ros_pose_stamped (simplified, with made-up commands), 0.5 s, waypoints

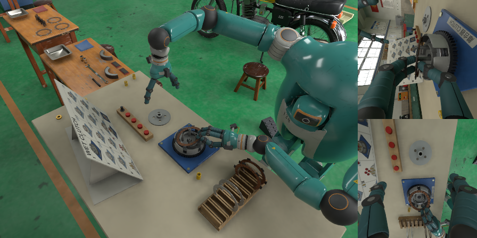R 524 -378 203, -1 -1 -100, -98 -19 1, 126, tips 0 -75 146, 12 74 147, -12 74 147. L 458 -178 90, 62 -75 -21, -15 15 -98, 2, tips 0 9 145, 12 -10 147, -12 -11 146. Base. Camera 863 310 848, -36 -59 -72, -86 51 1
right_pose: {position: {x: 0.5240, y: -0.3775, z: 0.2025}, orientation: {x: 0.771, y: -0.637, z: -0.001, w: 0.009}}
right_gripper: {position: 0.1261}
right_thumb: {thumb_x: 0.0000, thumb_y: -0.0749, thumb_z: 0.1456}
right_index: {index_x: 0.0115, index_y: 0.0737, index_z: 0.1467}
right_middle: {middle_x: -0.0115, middle_y: 0.0737, middle_z: 0.1467}
left_pose: {position: {x: 0.4583, y: -0.1784, z: 0.0900}, orientation: {x: -0.269, y: 0.730, z: -0.592, w: 0.209}}
left_gripper: {position: 0.0023}
left_thumb: {thumb_x: 0.0000, thumb_y: 0.0089, thumb_z: 0.1447}
left_index: {index_x: 0.0115, index_y: -0.0103, index_z: 0.1469}
left_middle: {middle_x: -0.0115, middle_y: -0.0106, middle_z: 0.1464}
base: {forward: 0.0000, left: 0.0000, turn_left: 0.000}

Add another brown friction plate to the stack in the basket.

right_pose: {position: {x: 0.5242, y: -0.3776, z: 0.2024}, orientation: {x: 0.771, y: -0.637, z: -0.001, w: 0.009}}
right_index: {index_x: 0.0115, index_y: 0.0736, index_z: 0.1468}
left_pose: {position: {x: 0.4550, y: -0.1739, z: 0.0947}, orientation: {x: -0.269, y: 0.730, z: -0.592, w: 0.209}}
left_gripper: {position: 0.0178}
left_thumb: {thumb_x: 0.0000, thumb_y: 0.0195, thumb_z: 0.1462}
left_index: {index_x: 0.0115, index_y: -0.0141, index_z: 0.1460}
left_middle: {middle_x: -0.0115, middle_y: -0.0148, middle_z: 0.1455}
base: {forward: 0.0000, left: -0.0002, turn_left: 0.000}
